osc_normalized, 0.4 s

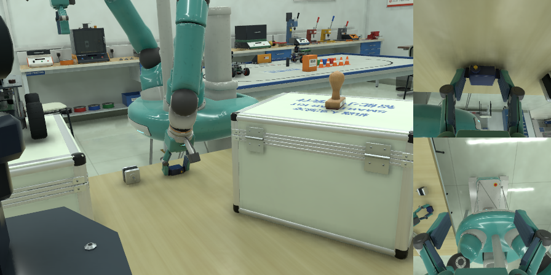R 433 70 408, 0 0 -100, 0 -100 0, 96. L 217 432 20, 0 -42 -91, 100 0 0, 53. Camera 573 1409 420, -41 -87 -29, -90 44 -5

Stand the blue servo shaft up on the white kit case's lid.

[0.000, 0.000, 0.000, 0.000, 0.000, 0.000, -1.00, -0.004, 0.002, 0.062, 0.000, 0.000, 0.000, 0.22]
